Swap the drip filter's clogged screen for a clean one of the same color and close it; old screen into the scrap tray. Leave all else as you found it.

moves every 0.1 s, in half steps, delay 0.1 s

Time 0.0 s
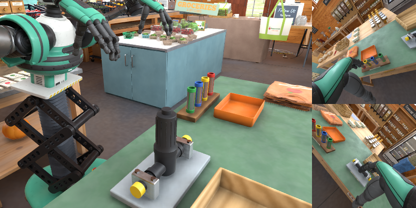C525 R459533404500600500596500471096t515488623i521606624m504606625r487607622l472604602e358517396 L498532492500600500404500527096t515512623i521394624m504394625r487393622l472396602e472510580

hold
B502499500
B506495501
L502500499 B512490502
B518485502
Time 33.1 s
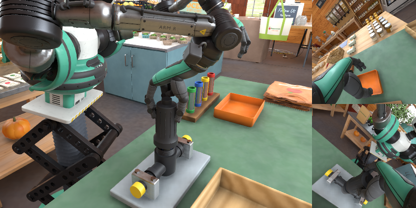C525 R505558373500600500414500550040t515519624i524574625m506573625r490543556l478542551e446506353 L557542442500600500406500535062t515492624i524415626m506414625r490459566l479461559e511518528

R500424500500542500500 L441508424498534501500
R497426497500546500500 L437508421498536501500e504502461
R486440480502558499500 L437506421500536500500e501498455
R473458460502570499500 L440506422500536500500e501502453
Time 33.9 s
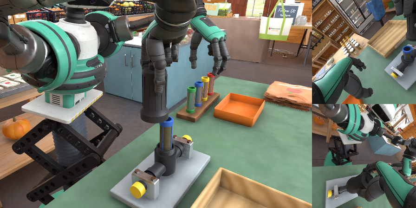C525 R494539356500600500498500600040t515519624i524574625m506573625r490543556l478542551e419511343 L529546405500600500440499580062t515492624i524415626m506414625r490459566l479461559e512520506

R447500428501584502500 L440508422499536498500e487504438
R449500429501584502500 L440508422498534501500e483506435
R452502430501584502500 L440506422498534501500e477496436
R451502428499584503500 L440510422498536501500e469478437
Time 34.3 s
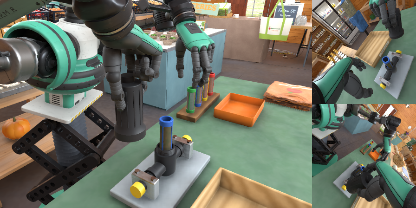C525 R483539340501600501559499581040t515519624i524574625m506573625r490543556l478542551e404536338 L516548387499600501463499593062t515492624i524415626m506414625r490459566l479461559e508520492

R449500427499584503500 L443518425497534499500e465472443
R447500428500584504500 L449528433497530499500e468492444
R450500430500580504500 L467538458498518501500e482510462
R455498437497570503500 L485544483498508501500
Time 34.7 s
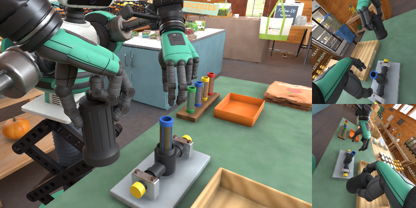C525 R473539325501600501593498537040t515519624i524574625m506573625r490543556l478542551e404555340 L506552374500600501483499599062t515492624i524415626m506414625r490459566l479461559e501518480

R466498456497550503500e487516506 L497530497
R480498476497528503500e487500501 L500512500
R491496489497514503500 L501502502500500500500
R496496495
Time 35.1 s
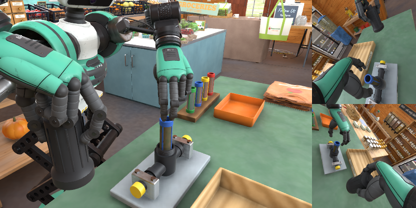C525 R468539317501600501600499504040t515519624i524574625m506573625r490543556l478542551e402557341 L505558373500600500485500599062t515492624i524415626m506414625r490459566l479461559e502520480

R497498499
hold
hold
L505510496t500497500i500502500m500503500
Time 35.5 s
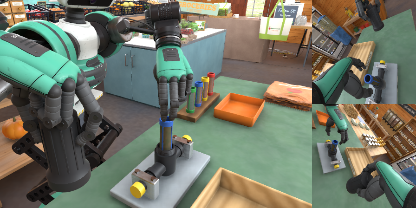C525 R467539316500600500600500504040t515519624i524574625m506573625r490543556l478542551e402557341 L505558373499600500485500599062t515492624i524415626m506414625r490459566l479461559e502520480

L508522494499500498500t500495500i500504500m500505500
L505528496t500495500i500504500
L502526499t500495500i500505500m501505500
L500526500t500496500i500505500m501505500
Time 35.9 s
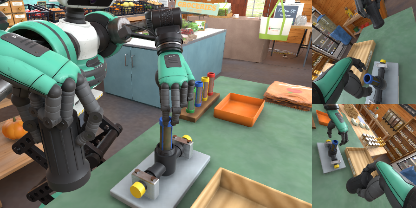C525 R467539316500600500600500504040t515519624i524574625m506573625r490543556l478542551e402557341 L506563372500600500485500599052t515487624i524420626m506419625r490459566l479461559e502523480

L500526500t500496500i500505500m500505500
L500526500t500496500i500506500m500505500
L500522500t500496500i500506500m500505500
L498512501t500496500i500506500m500505500
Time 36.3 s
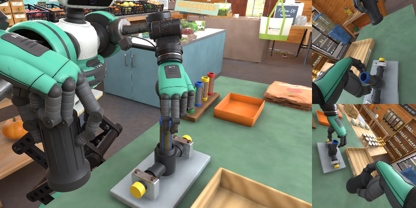C525 R467539316500600500600500504040t515519624i524574625m506573625r490543556l478542551e402557341 L506569371500600500485500599040t516482624i524427626m506426625r490459566l479461559e503526480

Lt499496500i500506500m500505500
Lt499496500i500506500m500505500
Lt500496500i500506500m500505500
Lt500496500i500506500m500505500
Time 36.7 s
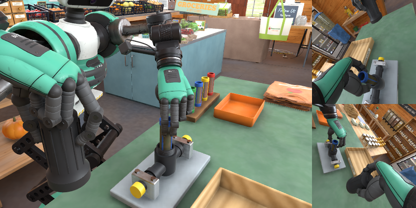C525 R467539316500600500600500504040t515519624i524574625m506573625r490543556l478542551e402557341 L506569371500600500485500599031t515478624i524433626m506431625r490459566l479461559e503526480

Lt501500500i500501500m500505500
Lt500498500i500503500m500501500
L501500502t501484496i499509497m500506497r500500499l500500499
Lt502471491i498515495m499511495r500500497l500500497
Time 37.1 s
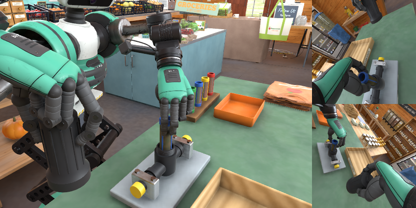C525 R467539316500600500600500504040t515519624i524574625m506573625r490543556l478542551e402557341 L506569371500600500485500599029t515478625i524435626m506434626r490459566l479461559e503526480

hold
Rt505537488m499482493 L500496500t503473491i497515495m499512495r500500497
L500478500r500500497l501500498e496484500
L500458500t504474492l501499498
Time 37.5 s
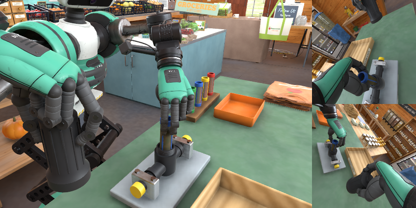C525 R467539316500600500600500504040t515519624i524574625m506573625r490543556l478542551e402557341 L506569372500600500485500599025t514475624i524436626m506435625r491460563l479461556e503525480

L501442502r500500497l500499498
L504438509r499500497l500500498
L530450537500496500500
L557470566500494500500r500499497l500499498e529482564
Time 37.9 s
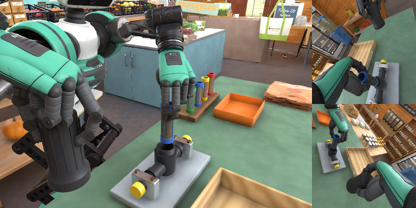C525 R467539316500600500600500504040t516519624i524574625m506573625r490543556l478542551e402557341 L509556375500600500484500599025t514476624i524436626m506435625r490460559l479460553e503520482

L572486586500492500500t503472491i498516495m500512495r500499498l500499498
Rt502537488 L578496592500490500500t504468489i497518494m500514494r500499498
L578500594501490502500t504465486i497520492m500516493r500499499l500499499
L576502593501492502500t505463486
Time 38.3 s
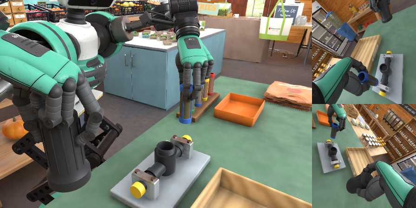C525 R467539317500600500600500504040t515519624i524574625m506573625r490543556l478542551e402557341 L525554394500600499477501597024t514475624i524436626m506435625r490459557l478459551e511520501

L575502591502492499500i496520492r500499499e515508581
L577502590502492499500m499517493r499499499e509504573
L578502592501490502500e506508570
L576504593501490502500
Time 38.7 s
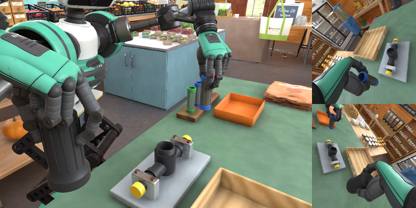C525 R467539316500600500600500504040t515519624i524574625m506573625r490543556l478542551e402557341 L542555414500600499471501596024t514475624i523437626m506436625r490458556l478458551e513522518

L576500593502492499500
L577500590502492499500
L577502590500490500500e498512547
L577502590500490500500e494508545
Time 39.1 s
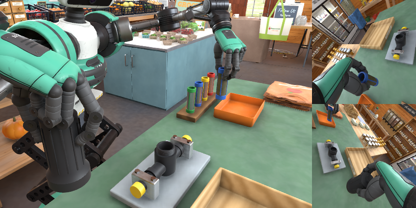C525 R467539316500600500600500504040t515519624i524574625m506573625r490543556l478542551e402557341 L558556435500600500464500593024t514476624i523437626m505436625r490457556l478458551e513526530

L578502592500492500500e493508538
L575504591500492500500e495508531
L570520585502492499500
L564534576502494499500
